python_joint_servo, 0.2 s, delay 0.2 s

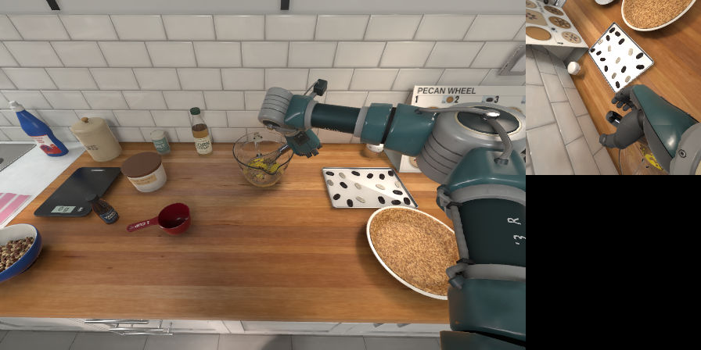R joints 100 25 -101 87 -120 98 42, 680 -140 172, 88 -18 -43, -45 -60 -67, 66, tips 15 7 124, 21 89 125, 4 87 125, -13 88 122, -28 92 108. Torso joints 706. Base. Head 0 44. Camera 137 -2 520, 72 1 -70, 1 -100 0
arm.servo_j([1.753, 0.442, -1.768, 1.511, -2.094, 1.709, 0.741])
arm.gripper.move(0.066)
arm.move_thumb(0.015, 0.007, 0.124)
arm.move_index(0.021, 0.089, 0.125)
arm.move_middle(0.004, 0.087, 0.125)
arm.move_ring(-0.013, 0.088, 0.122)
arm.move_little(-0.028, 0.092, 0.108)
torso.move(0.706)
base.move(0.000, 0.000, 0.000)
head.move(0.007, 0.770)

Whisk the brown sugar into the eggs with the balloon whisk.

arm.servo_j([1.703, 0.388, -1.786, 1.319, -2.132, 1.603, 0.652])
arm.gripper.move(0.053)
arm.move_thumb(0.015, 0.011, 0.124)
arm.move_index(0.021, 0.081, 0.125)
arm.move_middle(0.004, 0.080, 0.125)
arm.move_ring(-0.013, 0.079, 0.122)
arm.move_little(-0.028, 0.081, 0.109)
